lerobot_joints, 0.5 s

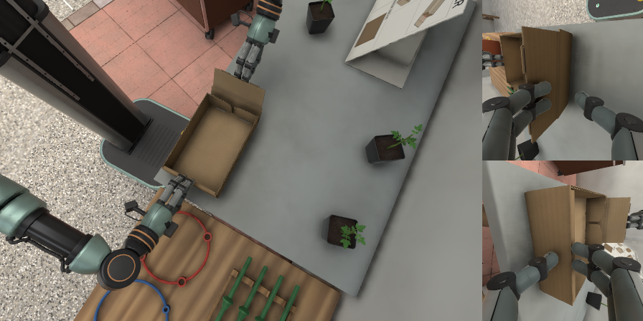R joints 13 10 57 70 -85 -111, 451 -128 59, -1 86 -50, -1 50 86, 16, tips 0 -14 144, 12 19 146, -12 19 146. L joints 7 18 78 63 -90 -96, 451 204 98, 0 -70 -71, 1 71 -70, 28, tips 0 23 145, 12 -22 147, -12 -22 147. Torso joints 846. Base. Camera 623 -141 684, -12 22 -97, 88 47 -1
{"right_j1.pos": 12.6, "right_j2.pos": 10.3, "right_j3.pos": 56.7, "right_j4.pos": 70.3, "right_j5.pos": -85.4, "right_j6.pos": -111.0, "right_grip.pos": 13, "right_thumb_x.pos": 0.0, "right_thumb_y.pos": -14.1, "right_thumb_z.pos": 143.9, "right_index_x.pos": 11.5, "right_index_y.pos": 19.0, "right_index_z.pos": 146.3, "right_middle_x.pos": -11.5, "right_middle_y.pos": 18.7, "right_middle_z.pos": 146.4, "left_j1.pos": 7.4, "left_j2.pos": 18.3, "left_j3.pos": 77.8, "left_j4.pos": 62.7, "left_j5.pos": -89.7, "left_j6.pos": -96.2, "left_grip.pos": 22, "left_thumb_x.pos": 0.0, "left_thumb_y.pos": 23.3, "left_thumb_z.pos": 145.3, "left_index_x.pos": 11.5, "left_index_y.pos": -22.0, "left_index_z.pos": 146.6, "left_middle_x.pos": -11.5, "left_middle_y.pos": -21.6, "left_middle_z.pos": 146.8, "t1.pos": 845.7, "forward.pos": 0.0, "left.pos": 0.0, "turn_left.pos": 0.0}

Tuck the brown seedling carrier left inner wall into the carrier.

{"right_j1.pos": 12.6, "right_j2.pos": 10.0, "right_j3.pos": 56.4, "right_j4.pos": 69.4, "right_j5.pos": -85.0, "right_j6.pos": -110.8, "right_grip.pos": 1, "right_thumb_x.pos": 0.0, "right_thumb_y.pos": -13.8, "right_thumb_z.pos": 143.8, "right_index_x.pos": 11.5, "right_index_y.pos": 14.6, "right_index_z.pos": 144.8, "right_middle_x.pos": -11.5, "right_middle_y.pos": 12.1, "right_middle_z.pos": 145.1, "left_j1.pos": 6.5, "left_j2.pos": 10.3, "left_j3.pos": 82.2, "left_j4.pos": 55.0, "left_j5.pos": -90.3, "left_j6.pos": -92.3, "left_grip.pos": 23, "left_thumb_x.pos": 0.0, "left_thumb_y.pos": 23.4, "left_thumb_z.pos": 145.3, "left_index_x.pos": 11.5, "left_index_y.pos": -22.2, "left_index_z.pos": 146.5, "left_middle_x.pos": -11.5, "left_middle_y.pos": -22.2, "left_middle_z.pos": 147.2, "t1.pos": 845.4, "forward.pos": 0.1, "left.pos": 0.1, "turn_left.pos": 0.0}
